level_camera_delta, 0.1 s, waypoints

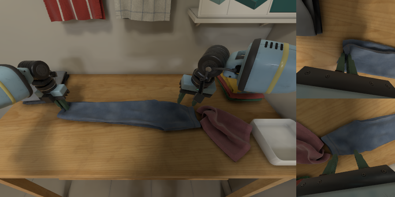R 156 407 391, -14 97 17, -98 -16 9, 50. L -390 493 435, 12 99 1, 99 -12 -4, 7. Base. Head 0 45. Camera 520, 0 71 71, 100 0 0

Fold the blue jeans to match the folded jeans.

R500500500 L479500500500500497493 B500500500 E500496
